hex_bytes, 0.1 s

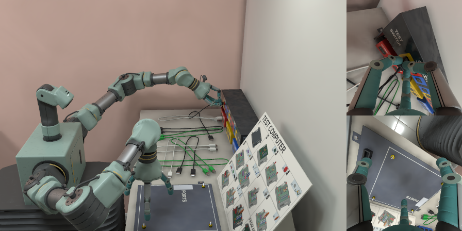R -81 722 960, 0 100 0, -2 0 100, 142, tips 0 -82 147, 71 41 147, -71 41 147. L 229 694 1711, 80 60 7, 59 -80 4, 7, tips 0 4 139, 14 -4 144, -16 -2 144. Base. Camera 805, 0 41 91, 100 0 0

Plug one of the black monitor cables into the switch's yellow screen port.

8008008008008008000008008008008008008008008008008008107DF800800800EDD80080F8038147F87FE7F37F5803800800800
